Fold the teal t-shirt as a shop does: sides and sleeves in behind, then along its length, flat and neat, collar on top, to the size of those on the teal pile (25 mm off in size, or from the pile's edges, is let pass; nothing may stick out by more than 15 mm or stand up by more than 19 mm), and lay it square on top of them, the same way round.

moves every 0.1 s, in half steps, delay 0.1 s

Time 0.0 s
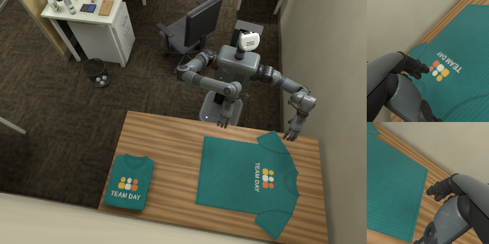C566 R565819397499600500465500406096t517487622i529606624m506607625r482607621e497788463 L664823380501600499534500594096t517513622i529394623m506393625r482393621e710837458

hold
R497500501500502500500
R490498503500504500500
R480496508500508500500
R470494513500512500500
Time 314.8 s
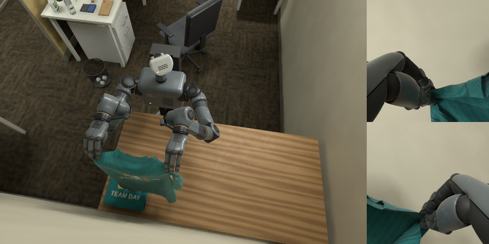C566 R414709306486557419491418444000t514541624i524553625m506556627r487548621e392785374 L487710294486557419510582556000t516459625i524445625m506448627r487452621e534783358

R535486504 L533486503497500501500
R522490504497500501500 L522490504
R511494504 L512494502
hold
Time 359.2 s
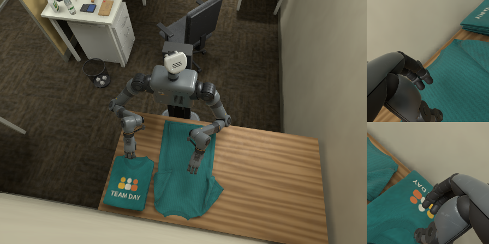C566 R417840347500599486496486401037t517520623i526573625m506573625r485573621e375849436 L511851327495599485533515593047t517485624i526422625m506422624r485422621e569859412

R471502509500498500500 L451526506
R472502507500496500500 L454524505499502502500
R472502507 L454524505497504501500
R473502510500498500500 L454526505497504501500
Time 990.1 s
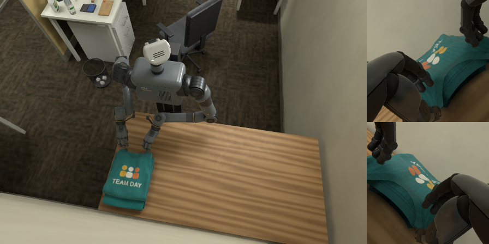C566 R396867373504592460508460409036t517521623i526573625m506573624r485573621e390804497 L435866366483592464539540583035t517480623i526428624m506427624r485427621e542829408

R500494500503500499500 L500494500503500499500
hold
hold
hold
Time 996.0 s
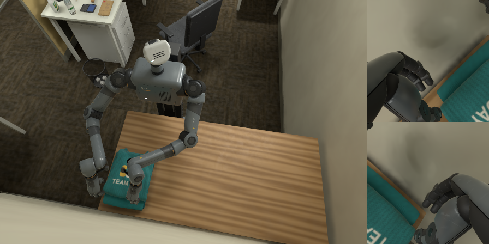C566 R377835292501599514497514401040t517519623i526575625m506575624r485575621e358800396 L428835283505599513530487594040t517481623i526425624m506425624r485425621e504799355

R500548500e501544503 L500548500e499542502
R498552499e501544503 L500552500e499544502
R500544500e499542502 L500544500e497542501
R500540500e500540500 L500540500e498540499
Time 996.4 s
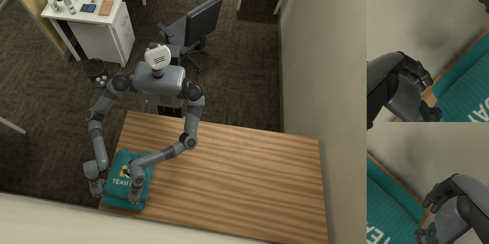C566 R377845292501599514497514401040t517519623i526575625m506575624r485575621e358809396 L428845283505599513530486594040t517481623i526425624m506425624r485425621e504807355

R500536500e500540500 L500536500e500538500
R500536500e500540500 L500536500e500538500
R500538500e499540502 L500538500e500540500
R500538500e497540501 L502536501e500540500
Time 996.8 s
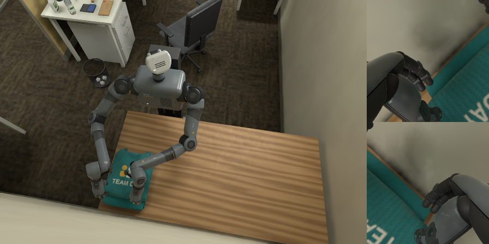C566 R377854292501599514497514401040t517519623i526575625m506575624r485575621e358818396 L428854283505599513530487594040t517481623i526425624m506425624r485425621e504816355

R500526500e498536499 L502526501e501536498
R502510501e498520499 L500512500e499518497
hold
hold
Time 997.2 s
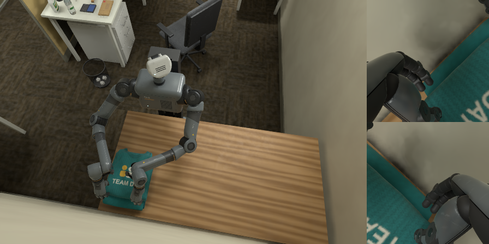C566 R377858292501599514497514401040t517519623i526575625m506575624r485575621e358825396 L428858283504599513530487594040t517481623i526425624m506425624r485425621e504823355

hold
hold
R499504496 L499504497
R499506491 L496506492
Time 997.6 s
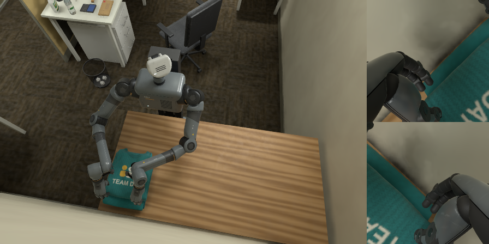C566 R377858292501599514497514401040t517519623i526575625m506575624r485575621e358825396 L428858283505599513530487594040t517481623i526425624m506425624r485425621e504823355

R496512486 L495512485e493486491
R496516482 L494518481502500501500e494478487
R498520480 L494522481e491482490
R500522483 L493524483
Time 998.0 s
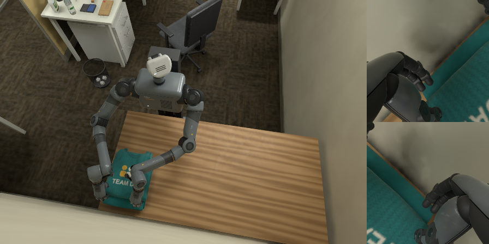C566 R376861289501599514497514401040t517519623i526575625m506575624r485575621e360824394 L427861280504599514531486594040t517481623i526425624m506425624r485425621e503820353

R500524487 L494524487
R500524489 L497526490
R498526493 L498528493
R500526494 L498528493
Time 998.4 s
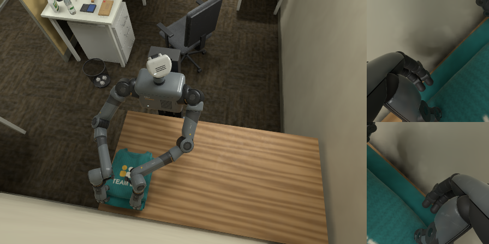C566 R376866286501599515497515401040t517519623i526575625m506575624r485575621e362825391 L426867277504599514531486594040t517481623i526425624m506425624r485425621e499819353

R501522498 L499520496
R501514498 L500512500
R500506500 L500506500
hold
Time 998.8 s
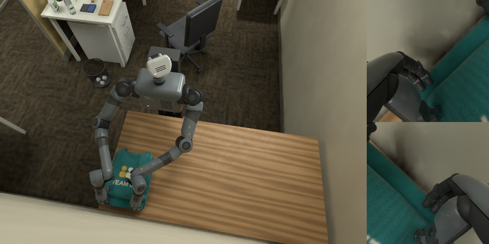C566 R376870285501599514497514401040t517519623i526575625m506575624r485575621e363826391 L426871276504599514531486594040t517481623i526425624m506425624r485425621e498819354

hold
Lt500500501
hold
R502502501 L502502501
L502504501
R500502500 L499506502t499499500
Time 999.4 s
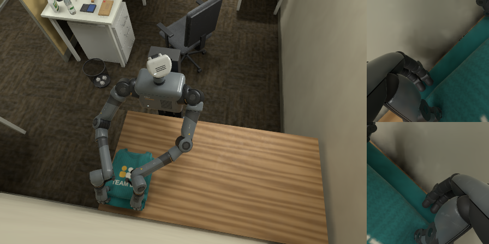C566 R376871285500599514497514401040t517519623i526575625m506575624r485575621e364826391 L426871276504599514531486594040t517481624i526425624m506425624r485425621e498820354

R500502500 L499506502
hold
R500504500 L502504501
L502506501t500501499
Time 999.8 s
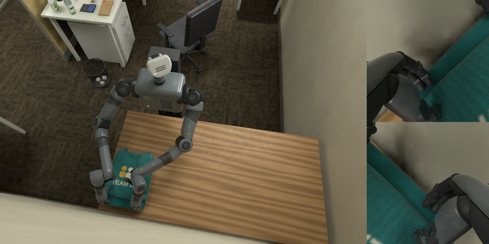C566 R376871285501599514497514401040t517519623i526575625m506575624r485575621e364826391 L425872276504599514530486594039t516481624i526425624m506425624r485425621e498820354

hold
hold
R500502500 L500504500
R500504500
Lt501501501
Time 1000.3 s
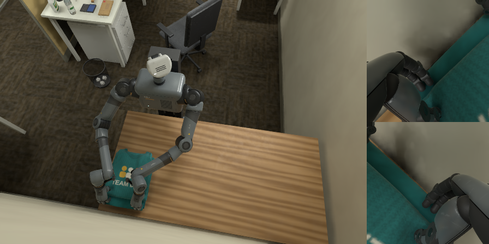C566 R376871285501599514497514401040t517519623i526575625m506575624r485575621e364826391 L426872276504599514530486594039t516481623i526425624m506425624r485425621e498820355

Li500500501
R500502500 L500504500
hold
R500502500
R500502500t501500501 Li500499500
hold
Lt500499500
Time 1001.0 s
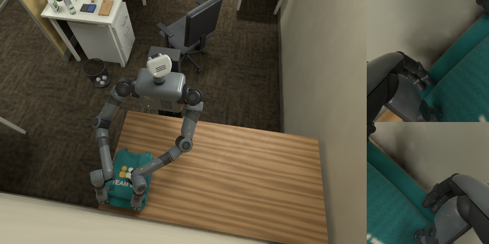C566 R376872286500599514497514401040t517519624i526575625m506575624r485575621e364826391 L426873276504599513530486594040t517482624i526426625m506425624r485425621e498820355

hold
hold
Rt500500499 Li500498500
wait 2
R500502500
R500504500
Rt499500500
Li500499499
R500502500
